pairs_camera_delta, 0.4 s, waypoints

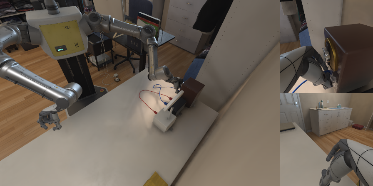R -445 180 668, -11 95 28, -99 -14 6, 15, tips 16 29 122, 17 73 124, 7 47 80, -11 44 71. L 294 -9 983, 32 85 41, -68 51 -53, 0, tips 18 -39 122, 19 -63 123, 7 -48 68, -11 -47 60. Base. Camera 763, 4 -66 -75

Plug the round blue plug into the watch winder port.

R: position x=+0 y=+0 z=+0 rotation rx=+0.0 ry=+0.0 rz=+0.0 thumb thumb_x=+0 thumb_y=-1 thumb_z=+0 index index_x=+0 index_y=+0 index_z=+0 middle middle_x=+0 middle_y=+0 middle_z=+0 ring ring_x=+0 ring_y=+0 ring_z=+0 | L: position x=-1 y=+1 z=+1 rotation rx=+0.0 ry=+0.0 rz=+0.1 grip=+8 thumb thumb_x=-1 thumb_y=+8 thumb_z=+0 index index_x=-1 index_y=-7 index_z=+0 middle middle_x=+0 middle_y=+0 middle_z=+2 ring ring_x=+0 ring_y=+1 ring_z=+3 | base forward=+0 left=+0 turn_left=+0.0
